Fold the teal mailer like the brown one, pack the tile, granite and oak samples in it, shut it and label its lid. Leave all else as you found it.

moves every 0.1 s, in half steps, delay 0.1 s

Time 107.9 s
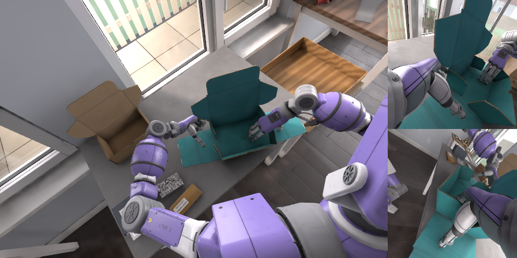C563 R547695334497600502404498470096t515487622i521606624m504606625r487607622e633660308 L487687337571565474465500406072t515513623i514395623m506456574r490460566e443644256

Rm501488503 L500520496538500500500i501505502
L500520498530500496500i501507502
L500522500524500495500i501508502
L500522500517498494500i501508502
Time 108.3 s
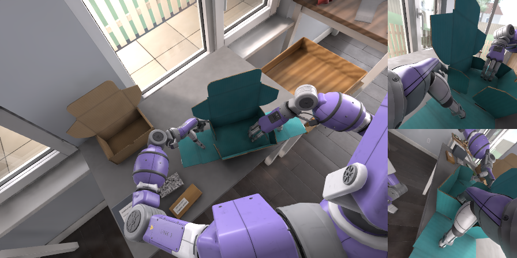C563 R547695335497600502404498471096t515487622i521606624m504606625r487607622e633660308 L487690337572569489464523409071t515513623i515397624m506456574r490460566e444648250

L500522500513498494500i501508502
L502520498508500497500i501508502
Lt493498500i501508502
Lt490498500i501509502
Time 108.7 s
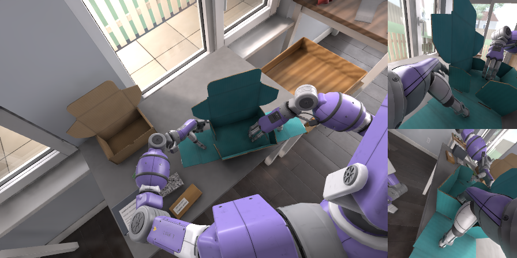C563 R547695335497600502404498471096t515487622i521606624m504607625r487607622e633660308 L486692338573568494465530411070t523513623i515400625m506456574r490460566e446651250

Lt488498500
Lt487498500
Lt485498500
Lt484497500
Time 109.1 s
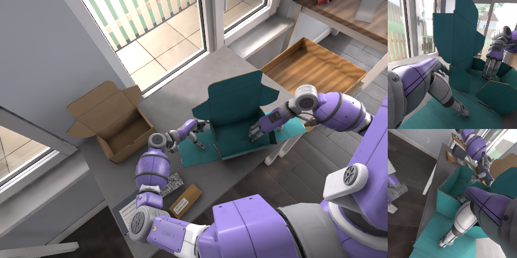C563 R547695334497600502404498471096t515487622i521606624m504607625r487607622e633660308 L486692338573568494465530411069t522513623i516402625m506456574r490460566e446651250

L504516496t483497499
Lt482497499
Lt481496498
Lt482495499
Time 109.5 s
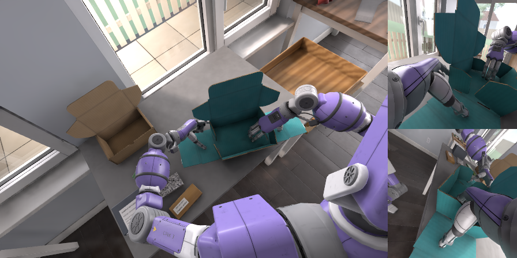C563 R547695334497600502404498471096t515487622i521606624m504607625r487607622e633660308 L487691338573568494466529411069t521513623i515402625m506456574r490460566e446651250

Lt483494500
Lt481493499
Rm501487502
hold
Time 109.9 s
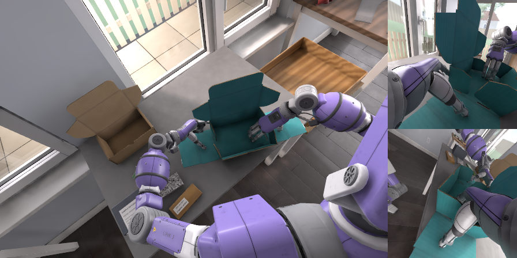C563 R547695334497600502404498471096t515487622i521606624m504607625r487607622e633660308 L487691338573568494466529411068t521512623i515402625m506456574r490460566e446651249

Lt483494500
Lt484494500
Lt485494500
R508516499500502486500 L504518500t486495500
R511494493500506482500 L508520499506508499500t487495500
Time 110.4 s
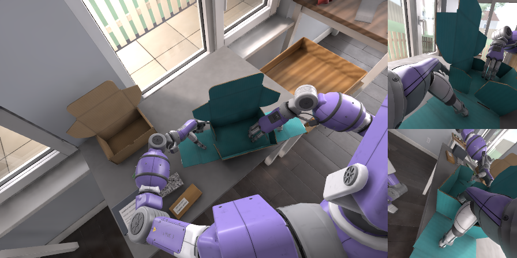C563 R547695334498600502404499471096t515487622i521606624m503607625r487607622e633660309 L486692338573568494466529411068t522512623i516402625m506456574r490460566e446651249

R513466488499510478500 L510520499504512500500t489495500
R508436497501504488500m502490502 L510520497504510498500t490495500
R501416506500496500500m500506499 Lt490496500
R507418511499496506500m499511498
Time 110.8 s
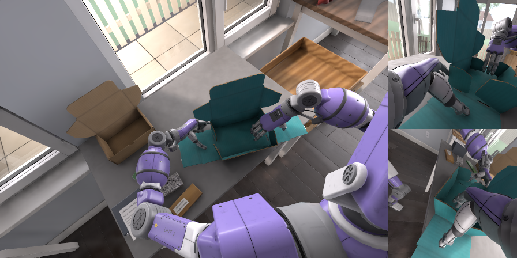C563 R549683333505600502404505474096t515487622i521606624m505596627r487607622e633656313 L487692338573567490461530413067t525511622i515401625m506456574r490460566e447652252

R515428510499504508500m499510498 L508516497t489496501
R527438511499518508500 Lt487495501
R535442510497528510500 Lt486495501
R541448509497532510500m500501500 Lt485495501i500507502
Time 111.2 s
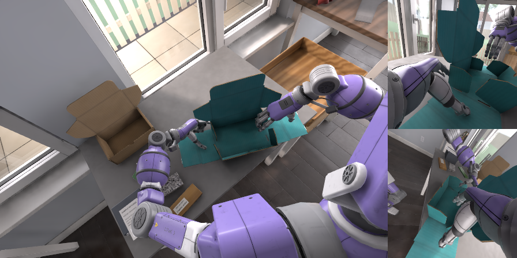C563 R553671335500600502402500481096t515487623i521606624m504606625r487607622e636652314 L487692338573567489460530413067t526511622i516401625m506456574r490460566e447652253

R545454509497534508500 Lt484496500
R548456510497534508500 Lt484496500
R543460509497530508500 Lt484496500
R525474507499518506500 Lt484495500
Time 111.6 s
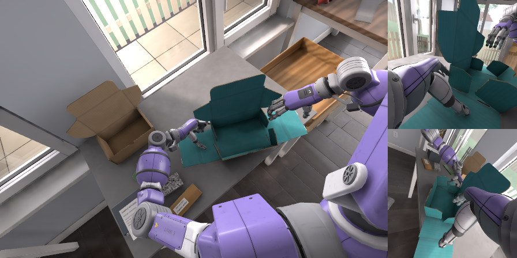C563 R563660337492600501401492507096t515487622i521606624m504606625r487607622e649647308 L487692338573567489460530413067t525511623i515401626m506456574r490460566e447652252

R508492503 Li501507501
Lt484495500i502506501
Lt483496500
hold
Lt482496500
Ri499500500m500499500
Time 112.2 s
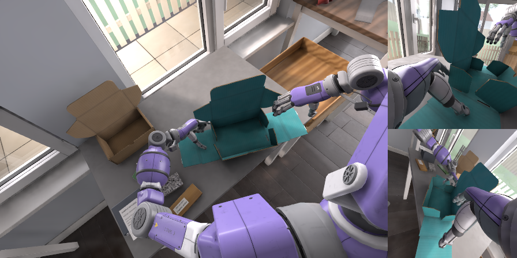C563 R564659337491600501401491510096t515487622i521606624m504606625r487607622e651646307 L487692338573567489460529413067t525511623i515402625m506456574r490460566e447652252

Ri498500500m500483499r500493501 Lt481495500i501507502
Ri496500500m500456487r500461496
Ri495499500m501444463r502437470
Rm502462456r503448450 Lt480495499
Ri498500500m501484470r503477456
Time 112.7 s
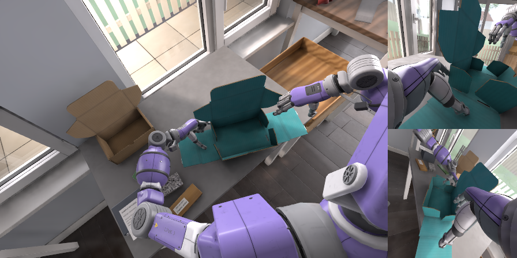C563 R564659337491600501401491510080t515487622i517605624m505560609r488563614e651646307 L487692338573567489461529413067t524511623i515402626m506456574r490460566e447652252

Rr501497475 Lt481495499i501506501
Rm500498493 Lt479495499i501505501
Rr500500496 Lt480495500
hold
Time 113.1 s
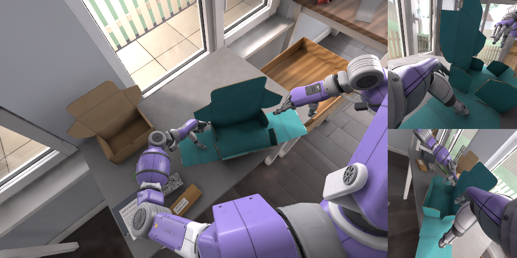C563 R564659337491600501401491510072t515487623i515605624m506544578r490540568e651646307 L487692337573567489461529413067t524511623i515402626m506456574r490460566e447652252

Rr500500499 Lt481495500
Lt484496500i501504501
Lt483496500
hold
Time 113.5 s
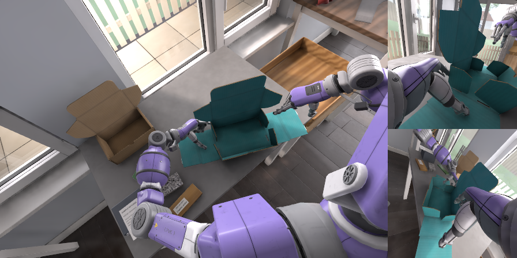C563 R564659337491600501401491510072t515487623i515605624m506543574r490540566e651646307 L487692338573567489461529413067t524511623i515402626m506456574r490460566e447652252

hold
Lt481495499
hold
hold
R502500518500514500500t500505501i500499500 Lt483496500
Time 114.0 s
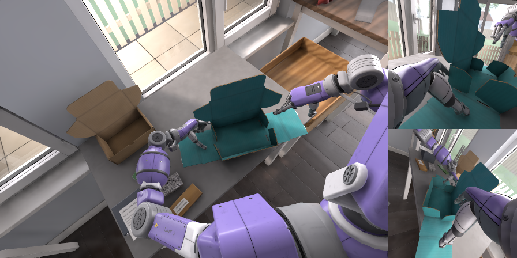C563 R564659337491600501401491510072t515487623i515605624m506543574r490540566e651646307 L487692337573567489461529413067t524511623i515401625m506456574r490460566e447652252

R504498536500528500500t500513502i500494502 Lt484496500
R508498549500530500500t500515500i500489501
R507500558500524500500t500514495i500485498
R504502566t500513487i500489495 L506516497506500499500t483496500
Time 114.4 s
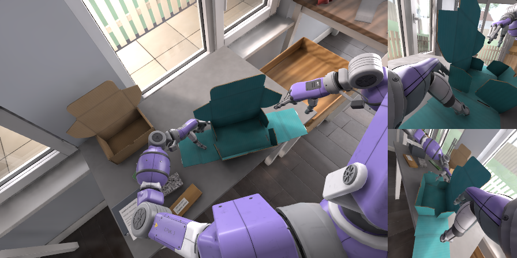C563 R565658343491600502403491524056t515499624i515598626m506543574r490540566e651646308 L487692338573567489461529413067t524511623i515401625m506456574r490460566e447652252

R500506572t500511485i499490488
R495506575t500505491i500495492 Lt482496500
R487508576t500502495i500496492 Li502505501
R476508573t499500500i500499498
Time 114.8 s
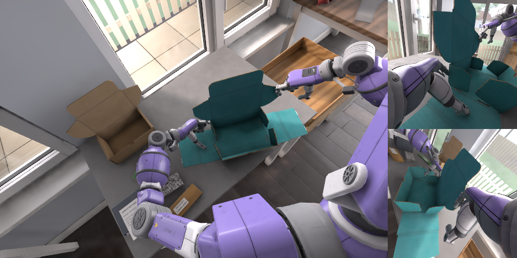C563 R565659359491600502405491529033t516514609i516582615m506543574r490540566e643646314 L487692338573567489461529413068t525511623i514399625m506456574r490460566e447652252

R471508564502502500500t500505499i500496500m501500499r500500499 Li503507502
R485500512t501509498i501492499m501500497r500500497
R507492457t501511497i501490498m500500497 Lt481495500i504509503
R522490427t501506498i501494496m500500497r500500497
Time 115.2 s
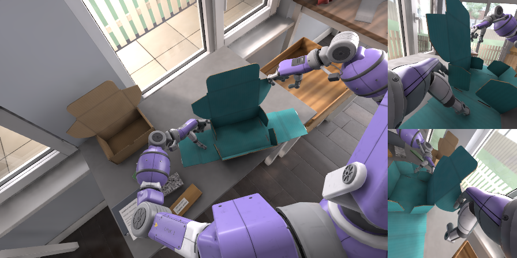C563 R561660368492600502405491529026t516519608i516576613m506543573r490540565e638645318 L487692338573567489461528412069t525511623i514399625m506456574r490460566e447652252

R525494425t500492501i499508496m500500502r500500503 Lt480495499i503509502
R532502430498492500500t499490502r500500503
R539510437498484502500i499507499 Lt482496499
R544522450498476504500
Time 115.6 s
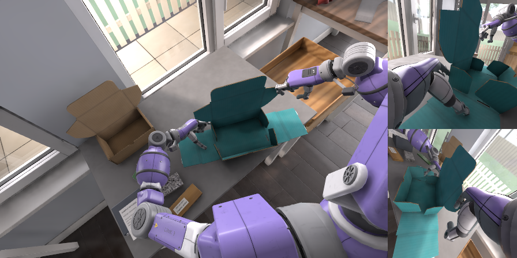C563 R566659353491600503404491528028t516517608i516578608m506543573r490540565e648646310 L487692337573567489461529413066t524511623i516402626m506456574r490460566e447652252

R544534463500470504500
R540546479500468502500 Lt483496500i501507502
R537558492498464498500 Lt484496500
R531568504498462496500 Lt485496500
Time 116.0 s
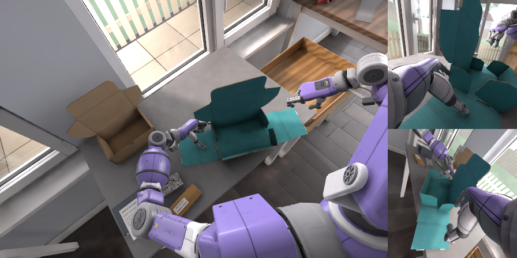C563 R575665345489599502401488509031t515515608i516579608m506543574r490540566e657645301 L487692337573567489461529413067t524511623i516402626m506456574r490460566e447652252

R522574514500464496500 Lt486496500i501506501
R516580518502468496500 Lt487497500i500506501
R512582515500476496500 Lt488497500i500505501
R507584509500486498500
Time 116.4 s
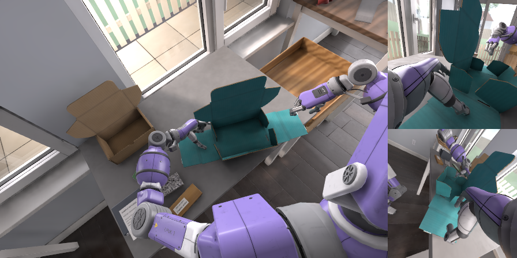C563 R580682347491600498402491482031t515515608i516579608m506543574r490540566e654650301 L487692338573567489460529413067t525511623i516402626m506456574r490460566e447652252

R504580504 Lt486496501i500505501
R502550502 Lt485496501i500505501
Lt484495501
R500502502 Lt483496500
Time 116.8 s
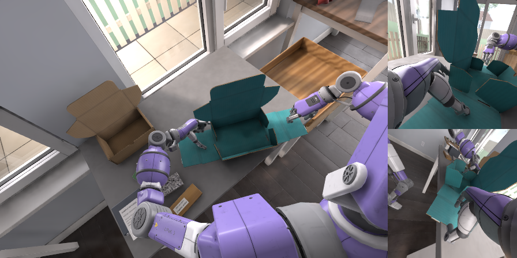C563 R581695348491600498403491478031t515515608i516579608m506543574r490540566e652653299 L487692338573567489460529413067t525511623i515401626m506456574r490460566e447652253

Li501504501
Lt482496500
hold
hold
Lt482496500
Lt481496500
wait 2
Lt480496499
hold
Lt480495499
hold
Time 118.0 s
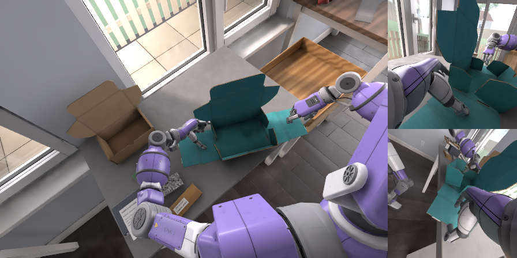C563 R581695348492600498403491478031t515515608i516579608m506543574r490540566e652653299 L487692337573567489461529413067t524511623i515401625m506456574r490460566e447652252

Lt482496500i502504501
Lt479495499
hold
R498506500 L506518497t479495499
R498516500 L506520497
R496520502 L506522499i502505501
R496520502 Lt480496499
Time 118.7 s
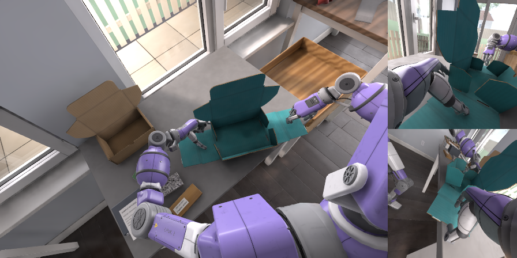C563 R581696348492600498403491478031t515515608i516579608m506543574r490540566e651653299 L487692337573567489461528413067t524510623i515400625m506456574r490460566e447651252

R494512501 Li501506501
R488506497
R486502498 Lt480496500i501506502
R486502498500498500500 Li501507502
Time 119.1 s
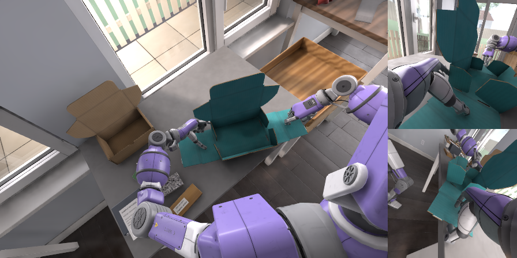C563 R580699348492600498403491478031t515515608i516579608m506543574r490540566e650655299 L487692338573567489460528413067t525511623i516401625m506456574r490460566e447652253

R490502499 Lt481496500i501508502
R492500499t500501500
R494500499500500500500
R494500499t500503499
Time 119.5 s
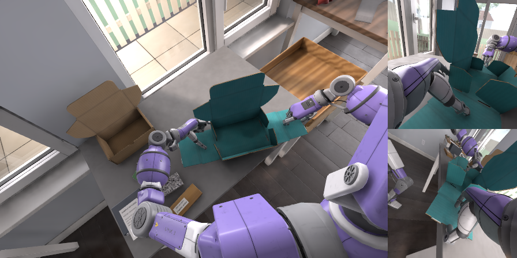C563 R579698347492600498403492478033t516513608i516579608m506543574r490540566e650655300 L487692338573567489461529413067t525512623i516402626m506456574r490460566e447652253

Lt483495500
Li500506501
Rt500504499
Rt499504498
Lt482496500
R494498499t499505498
R492492499
R492484499 Lt481495500i500507502
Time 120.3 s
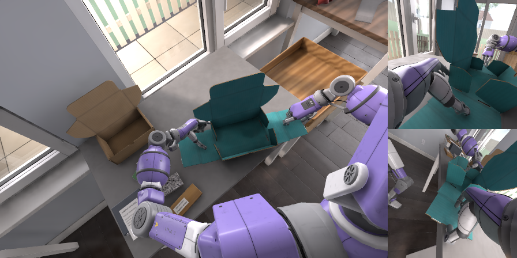C563 R579698347492600498403492478033t516513608i516579608m506543574r490540566e650655300 L487692338573567489460529413067t526511623i515402625m506456574r490460566e447652253

R490478497
R488474497t499506498
R484470498 Lt480495500i501507501
R479468496t500506497 Li501506501
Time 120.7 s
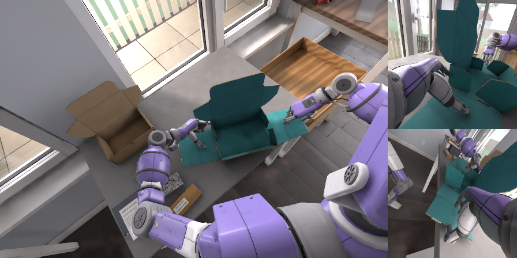C563 R578694347493600498403492478033t516513609i516579608m506543574r490540566e650653301 L487692338573567489460529413067t525511623i515402626m506456574r490460566e447652253

R475466495 Lt479495500i501504501
R471468493t499507497
R467472492
R463476492 Lt478494499
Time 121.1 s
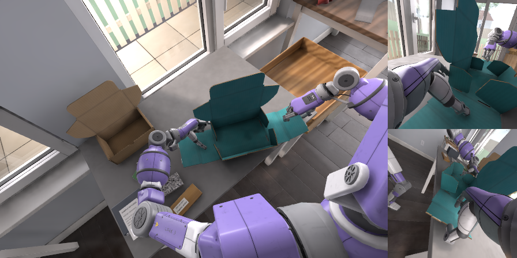C563 R576687347493600499403493478031t516515607i516579608m506543574r490540566e650652302 L487692338573568489460529413067t525512623i515402626m506456574r490460566e447652253

R461482493 Li502503500
R477488493498500504500
R514496498495500511500t499501500 Lt476494499i502503501
R547510505496500515500t499499501 Lt476495499
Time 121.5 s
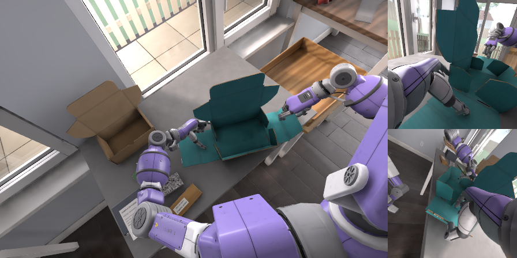C563 R570682345491600498403491478027t515519606i516580608m506543574r490540566e648652304 L487692338573567488460528413067t525511623i515400625m506456574r490460566e447652253

R564528511497500510500t500496502 Lt476495499i501505502
R556548512 Lt477495499i502506501
R537558510t501497501
R519556506 Lt478495499i502504501
